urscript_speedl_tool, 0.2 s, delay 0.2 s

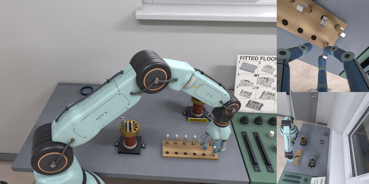R 313 825 668, 0 100 0, 100 0 -7, 25, tips 0 -34 147, 12 5 148, -13 6 149. Base. Camera 1755, 0 62 79, 100 1 0

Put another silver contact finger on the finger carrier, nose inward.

speedl(in_tool([0.007, -0.087, -0.133, 0.00, 0.00, 0.46]), a=5)
rq_move(236)
set_thumb([0.000, 0.000, 0.000])
set_index([0.000, 0.000, 0.000])
set_middle([0.000, 0.000, 0.000])
set_base([0.000, 0.000, 0.00])
